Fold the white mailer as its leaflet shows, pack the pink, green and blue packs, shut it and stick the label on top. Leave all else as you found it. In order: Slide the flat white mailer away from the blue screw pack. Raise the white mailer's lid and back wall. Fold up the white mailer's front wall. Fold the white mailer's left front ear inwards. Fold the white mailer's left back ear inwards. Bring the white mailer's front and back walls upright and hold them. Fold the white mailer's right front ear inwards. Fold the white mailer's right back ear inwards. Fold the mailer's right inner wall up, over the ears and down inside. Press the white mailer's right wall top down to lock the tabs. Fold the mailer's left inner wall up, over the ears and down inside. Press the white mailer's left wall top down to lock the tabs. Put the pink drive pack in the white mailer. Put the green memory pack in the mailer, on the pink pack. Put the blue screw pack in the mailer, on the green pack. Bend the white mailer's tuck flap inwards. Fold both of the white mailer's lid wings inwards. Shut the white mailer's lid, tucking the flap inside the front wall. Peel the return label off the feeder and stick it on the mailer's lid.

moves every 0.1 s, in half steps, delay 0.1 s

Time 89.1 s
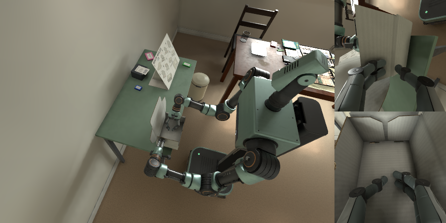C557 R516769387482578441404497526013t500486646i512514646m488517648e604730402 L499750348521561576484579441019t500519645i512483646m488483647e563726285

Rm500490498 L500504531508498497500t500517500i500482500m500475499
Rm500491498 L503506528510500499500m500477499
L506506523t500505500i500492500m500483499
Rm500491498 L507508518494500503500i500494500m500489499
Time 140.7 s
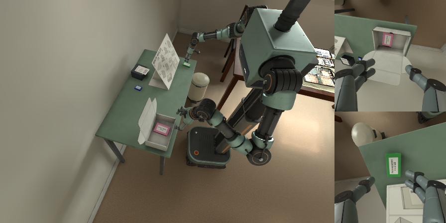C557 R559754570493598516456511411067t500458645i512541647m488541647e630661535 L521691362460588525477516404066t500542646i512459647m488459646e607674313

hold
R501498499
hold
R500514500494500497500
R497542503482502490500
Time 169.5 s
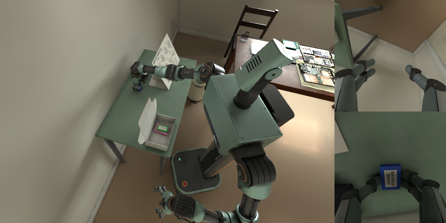C557 R444771487494600503459500409037t500474645i512528646m488528646e515690451 L495727267455588514503517401066t500542646i512459647m488459646e592710244

R525454480507504499500
R544466464510506496500
R555476456511506494500
R563480453514500494500
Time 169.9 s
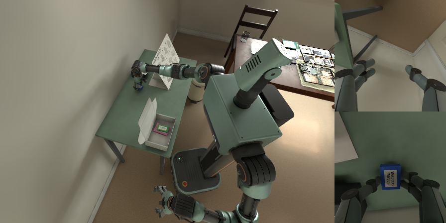C557 R449764484496600508456505410037t500474645i512528646m488528646e527693457 L495727267455588514503516401066t500542646i512459647m488459646e592710243

R573482451520494494500
R586480453523488497500
R593478454524482498500
R596478454524478498500
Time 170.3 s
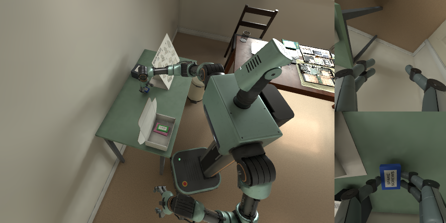C557 R464760474498598522460519411037t500474645i512528646m488528646e544691466 L495727267455588514503516401066t500542646i512459647m488459646e592710244

R594480455524476498500
R594480455524476498500
R592480455524476498500
R593480457525476500500
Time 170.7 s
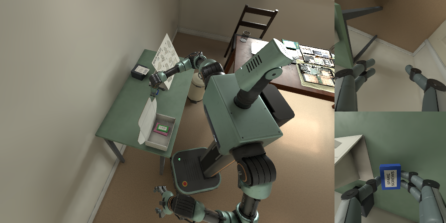C557 R484756465494592539475536410037t500474645i512528646m488528646e556679475 L495727267455588514503516401066t500542646i512459647m488459646e592710244

R592480458525478500500
R589482453521480498500
R579482446516484498500
R557482430503490500500
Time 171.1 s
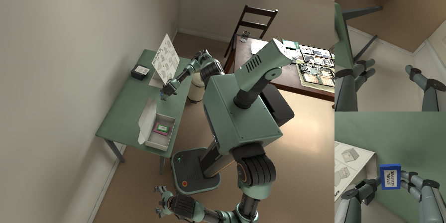C557 R503752456486584553490552415037t500474645i512528646m488528646e569680475 L495727267455588514503517401066t500542646i512459647m488459646e591710244

R530484415487498499500
R504488405476506499500
R489492402469510500500
R482494401465510499500
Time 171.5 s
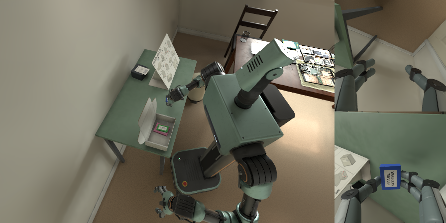C557 R511749439485587547492546412037t500474645i512528646m488528646e585699456 L496727267455588514503516401066t500542646i512459647m488459646e591710244

R482494401465510499500
R485494401465512499500
R487494403465512499500
R487494403463512500500
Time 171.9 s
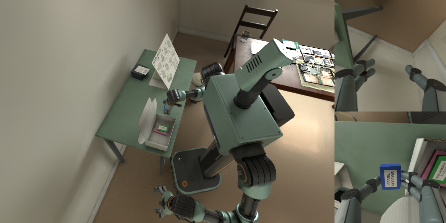C557 R507748417489596524485523404037t500474645i512528646m488528646e584714433 L495727267455588514503516401066t500542646i512459647m488459646e591710244

R485496404465510499500
R482506410470510499500
R478522417476510499500
R480546444489508497500
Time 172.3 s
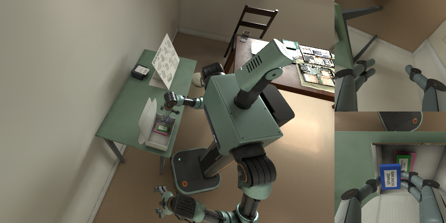C557 R504748396490600501477498403037t500474645i512528646m488528646e581721411 L495727267455588514503516401066t500542646i512459647m488459646e591710244

R483566478503504497500
R490562499
R497546503
R501524504
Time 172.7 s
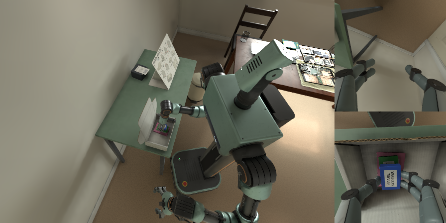C557 R500760388492600498473496404037t500474645i512528646m488528646e581721398 L495728267455588514503517401066t500542646i512459647m488459646e591710244

R503508503
hold
hold
hold
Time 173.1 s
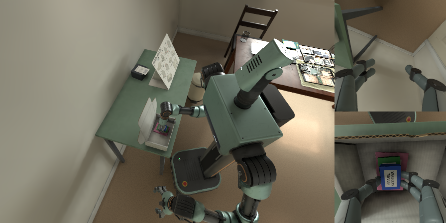C557 R500764388492600498473496404037t500474645i512528646m488528646e582721399 L495728267455588514503517401066t500542646i512459647m488459646e591710244

hold
R503498503
R501498504
hold
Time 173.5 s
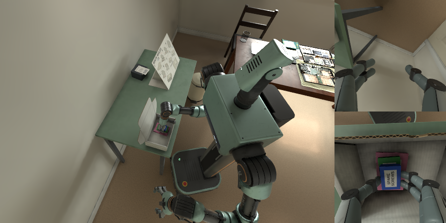C557 R500763388492600498473496404037t500474645i512528646m488528646e582721399 L495728267455588514503517401066t500542646i512459647m488459646e591710244

hold
Rt500509498i500493499m500492499
Rt500504499i500497499m500496499
Rt500499500i500501500m500501500
Rt500498500i500502500m500502500
Rt500497500i500503500m500503500
Rt500497500i500504500m500504500
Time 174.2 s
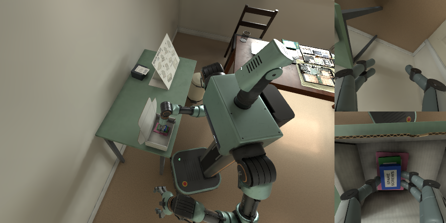C557 R500763388492600498473496404041t500472645i512529646m488529647e582721400 L495728267455588514503517401066t500542646i512459647m488459646e591710244

Rt500494500i500505500m500505500
Ri500503500
Rt500496500
R503500503
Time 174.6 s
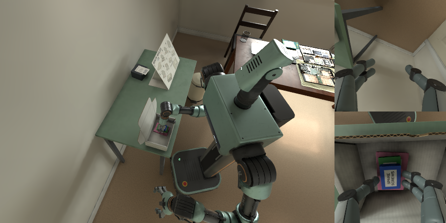C557 R500763388492600498473496404050t500467645i512534646m488534647e581721400 L495728267455588514503517401066t500542646i512459647m488459646e591710244

hold
hold
R501484501
R503466500
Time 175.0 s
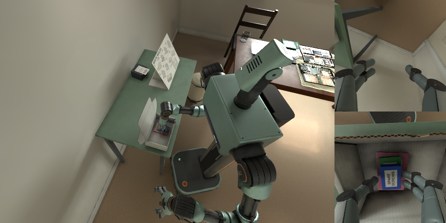C557 R500764388492600498473496404052t500465645i512534646m488534647e582721400 L495728267455588514503517401066t500542646i512459647m488459646e591710244

R506446500496500501500
R511434500493500501500
R516434501489500503500
R516444501489500503500
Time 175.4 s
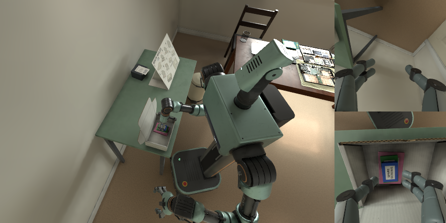C557 R501753388491600496473494404052t500465645i512534646m488534647e580721401 L495728267455588514503517401066t500542646i512459647m488459646e591710244

R510468501493500501500
hold
hold
hold
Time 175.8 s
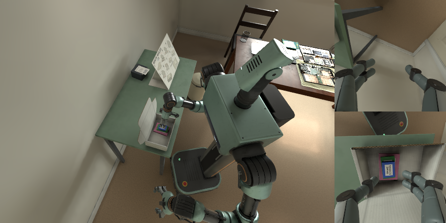C557 R503746388490599490474488404052t500465645i512534646m488534647e580721406 L495727267455588514503517401066t500542646i512459647m488459646e591710244

hold
hold
B498500496
B491501486
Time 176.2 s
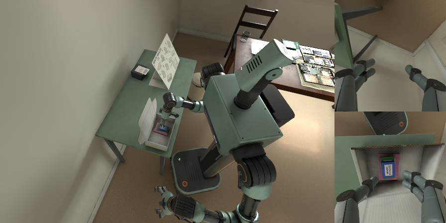C557 R503746388490599490474488404052t500465645i512534646m488534647e580721406 L495728267455588514503517401066t500542646i512459647m488459646e591710244

R504498501 B481502470
B471503455
B464504443
B458505434
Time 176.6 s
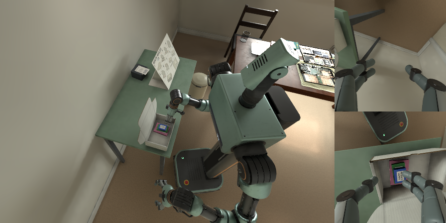C557 R516746397489599492464488407052t500465645i512534646m488534647e592721407 L496728278457588518493517402066t500542646i512459647m488459646e590710244

B456505431
B455505428
B458505433
B462505439
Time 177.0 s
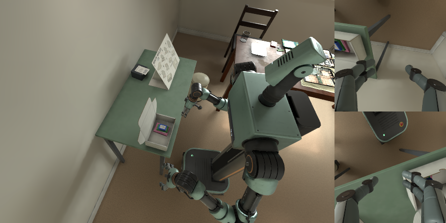C557 R547746412487599494446488417052t500465645i512534646m488534647e622721406 L503727299461588527472516405066t500542646i512459647m488459646e588710247

B469504450
L499500499 B477503461
B486501478
hold
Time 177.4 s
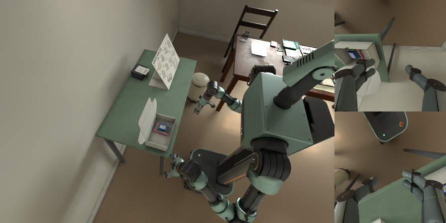C557 R569746417486599496435488425052t500465645i512534646m488534647e645721401 L510727311465588532460516410066t500542646i512459647m488459646e586710249

hold
hold
hold
hold
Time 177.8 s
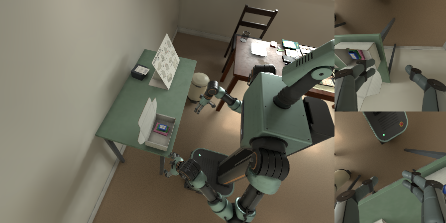C557 R569746417487599496434488425052t500465645i512534646m488534647e646721400 L509728312465588532459517410066t500542646i512459647m488459646e586710249

hold
R503502500 L504500501
R501514501e500516500 L501514501e500516500
R501530501e500534500 L500530500e499532499
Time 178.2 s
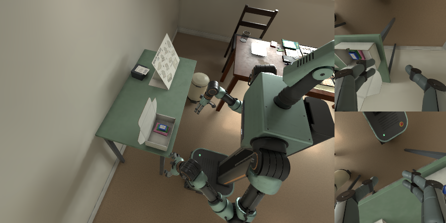C557 R569747417487599496434488425052t500465645i512534646m488534647e646721400 L510728312465588532459517410066t500542646i512459647m488459646e586710249

R503542500e500544500 L500542500e499542499
R501540499e500542500 L501538501e499542499
R503532500e497538500 L503532500e499536499
R501516501e499522501 L503516500e499520499
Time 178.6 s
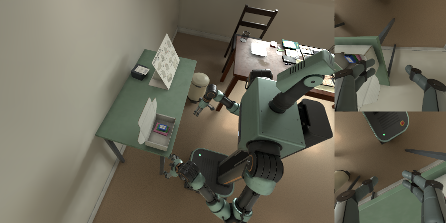C557 R569755417487599496434488425052t500465645i512534646m488534647e647729400 L510737312465588532459517410066t500542646i512459647m488459646e586718249

hold
hold
hold
hold
R482490516492512503500t500505500i500496500m500495500 L489490503507490484500t500493500i500507500m500507500
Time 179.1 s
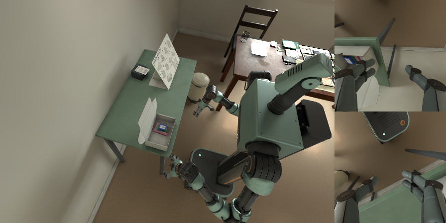C557 R569757417487599496434488425052t500465645i512534646m488534647e646732400 L510738312465588532459517410066t500542646i512459647m488459646e586721249

R463480531482526504500 L473482504514482472500t500488500i500512500m500512500
R454474544476532504500i500496500m500495500 L462478507517478466500t500488500i500512500m500512500
R448474547473536504500t500505500i500496500m500495500 L458476509518474459500m500507500
R440466553469542506500t500505500i500496500m500495500 L453470507524468450500t500494498i500505499m500504499
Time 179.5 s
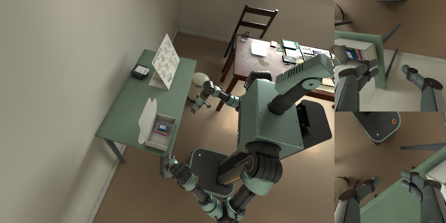C557 R563753423483598488425479437044t500469645i512531646m488530647e644730424 L505735313476590536473530408047t500532646i512468647m488469647e576720251

R433462551465546505500i500496500m500495500 L449468506526464445500t500495500i500504500m500504500
R425460547463548503500t500500501i500500501m500499500 L443466506529462442500t500494498i500504499m500504499
R417462533463544497500t500505499i500496500m500496499 L441466509531460440500t500487496i500510497m500510498
R408464516462538493500t500501500i500498500m500499500 L442466513529460439500t500497500i500502500m500501500
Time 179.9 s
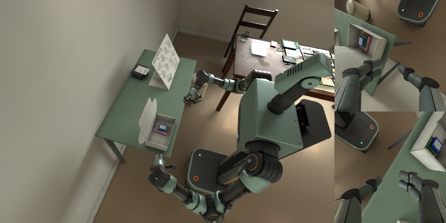C557 R548746433474592472410466472036t500474645i512527646m488525647e638718453 L494729315502586551513550414035t500526645i512474646m488474646e558716258

R402466502462532490500t500505499i500497499m500496499 L444466523531460438500t500493499i500506499m500505499
R404470495463528489500t500499500i500499500m500501500 L448468536531460438500t500507503i500497502m500497502
R405470494462528488500 L454468550531458438500m500498501
R405470494462530488500 L459468564531458438500
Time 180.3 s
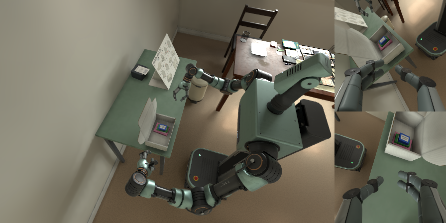C557 R527739435471584454405470505030t500477645i512525646m488523646e617720450 L482721320520567572560550437023t500519644i512479646m488478645e544709267

R408470494462528488500 L464468571529460439500
R407470495462528488500 L464466574529460439500t500501500i500499500
R405470494462530488500 L464468574529458439500
R408472494465530488500 L464470571528460440500
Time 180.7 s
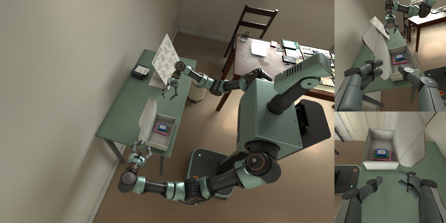C557 R506732433468571437406486532033t500475645i512524646m488524646e596716445 L473714336521538590592523469033t500526646i512476647m488476646e539707276

R434478496474522492500 L471474558525468449500
R472488497489510497500 L482480541518476465500
L492486523510484479500
L500492508
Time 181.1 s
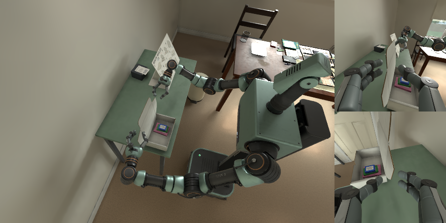C557 R491728432462560430412500547033t500475645i512524646m488525646e585710443 L466708349508516598599490493033t500526646i512476647m488476646e540710282

L501496501501498499500
hold
L501500499
hold
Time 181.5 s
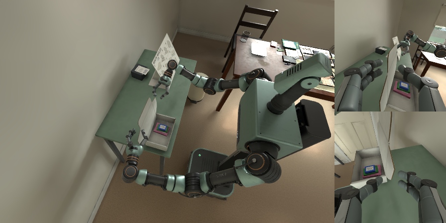C557 R491728432462560430412499547033t500475645i512524646m488525646e585711443 L465707350505514599599486496033t500526646i512476647m488476646e540710283

hold
L503498500
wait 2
R500500497 L503498503
R493514482 L506502523
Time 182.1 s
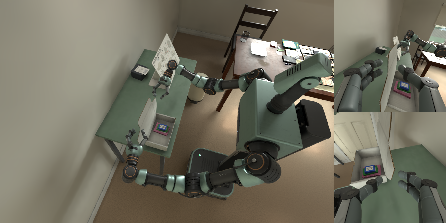C557 R491728432462560430412499547033t500475645i512524646m488525646e585711443 L465708350505514599599486496033t500526646i512476647m488476646e540710283

R484530465 L507504544
R484532465 L506504554
R488522475 L505504552
R496510487 L506502540500500503500
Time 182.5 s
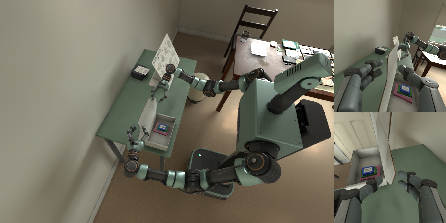C557 R488733427462560430412499547033t500475645i512524646m488525646e584712439 L466709358506514599599486496033t500526646i512476647m488476646e541711288

L507500530
hold
hold
L501498499
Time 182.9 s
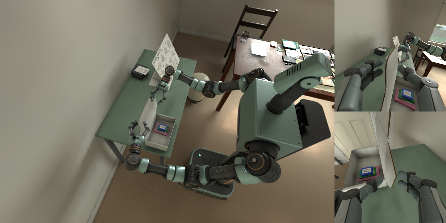C557 R487735425462560430412499547033t500475645i512524646m488525646e583712437 L466709365505514599599488496033t500526646i512476647m488476646e541712292

hold
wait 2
R503496500
R501496499
R501496499
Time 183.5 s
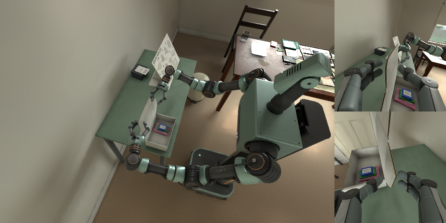C557 R487735425462560430412499547033t500475645i512524646m488525646e583712437 L466709365505514599599488496033t500526646i512476647m488476646e541712292

R501498499499500501500
hold
hold
Rt500504500i500495500m500496500 Lt500494500i500505500m500505500
hold
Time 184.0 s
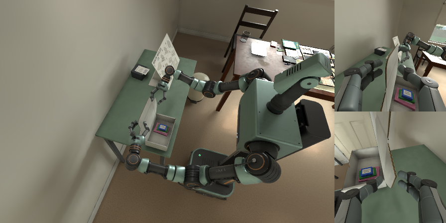C557 R487735425462560429412499547033t500475645i512524646m488525646e583712438 L466709365505514599599488496033t500526646i512476647m488476646e541712292

Rt500504500i500495500m500496500 Lt500494500i500505500
Rt500504500i500495500m500496500 Lt500494500i500505500m500505500
Rt500504500i500495500m500496500 Lt500494500i500505500m500505500
Rt500504500i500495500m500496500 Lt500494500i500505500
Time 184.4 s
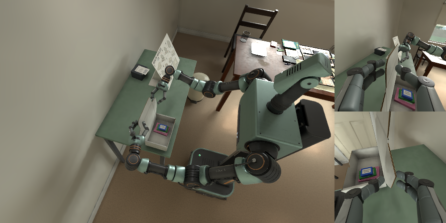C557 R487735425462560429412499547023t500480645i512519646m488520646e583712438 L466709365505514599599488496021t500519646i512481647m488481646e541712292

Rt500504500i500495500m500496500 Lt500494500i500505500m500505500
Rt500504500i500495500m500496500 Lt500494500i500505500m500505500
Rt500504500i500495500m500496500 Lt500494500i500506500m500505500
Rt500504500i500495500m500496500 Lt500494500i500506500m500505500
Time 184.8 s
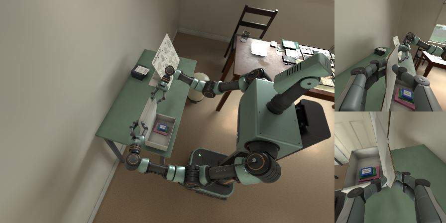C557 R487735425462560429412499547013t500485645i512513647m488516646e583712438 L466709365505514599599488496008t500511646i512487647m488487647e541712292

Rt500504500i500495500m500496500 Li500506500m500505500
Rt500504500i500495500m500496500 Lt500499499i500501499m500505500
Rt500504500i500495500m500496500 Lt500491495i500507496m500506497
Rt500499500i500499499m500496500 Lt500482490i500513493m500511494
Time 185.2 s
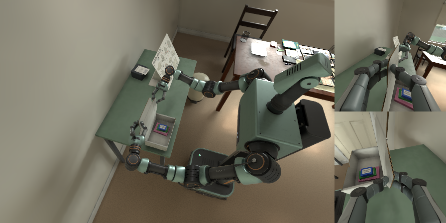C557 R487735425462560429412499547004t500489645i512508647m488511646e583712438 L466709365505514599599488496001t500508646i512491648m488490647e541712292

Ri500500499m500496500 Lt500476486i500518491m500516491
Rt500499500m500496500
Rt500505499i500496499m500498499
Rt500513495i500489496m500492496 Lt500479488
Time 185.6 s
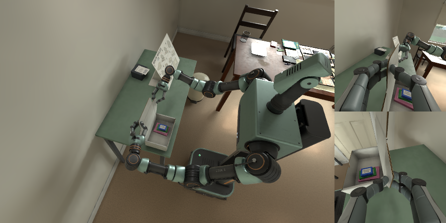C557 R487735425462560429412499547003t500488645i512508647m488507647e583712438 L466709365506514599599487496000t500506645i512491646m488491646e541712292

Rt500521489i500483492m500486492 Lm500516492
Rt500521488i500482491m500484492
Rt500521488i500482491m500484492
R503496500
Rt500520489
Ri500482491
hold
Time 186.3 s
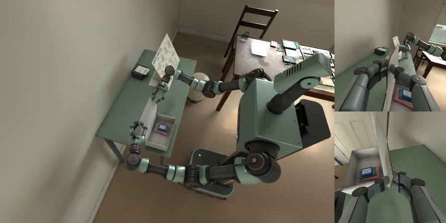C557 R487735425462560429412499547000t500492644i512506646m488506646e583712437 L466709365506514599599487496000t500506645i512491646m488491646e541712292

L508496497500502514500
L517496494502506541500
L525498491505508561500
L528502491503510568500
